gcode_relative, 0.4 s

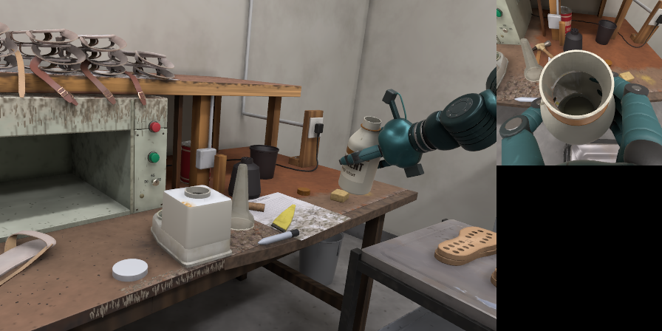R 653 124 218, 75 49 -44, 61 -78 16, 61, tips 0 -43 144, 35 20 146, 12 33 146, -12 39 146, -35 39 147. Camera -178 375 383, 97 -1 -24, 1 -100 8

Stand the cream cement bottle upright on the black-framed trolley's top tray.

G91 G1 X-13.7 Y-86.0 Z-37.7 A0.0 B8.5 C-9.0 S46.0
